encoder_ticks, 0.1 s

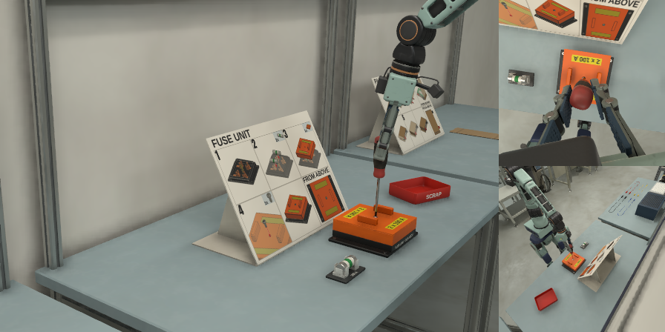R joints 44 13 35 122 -3 38 -32, 453 -68 228, 18 6 -98, 40 -92 2, 33. Torso joints 443. Base. Camera -148 1288 610, 56 -78 -29, -81 -59 2
2552,2195,2443,3436,2012,2476,1683,33,443,0,0,2048

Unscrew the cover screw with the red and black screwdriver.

2583,2246,2488,3386,1960,2549,1405,0,443,0,0,2048
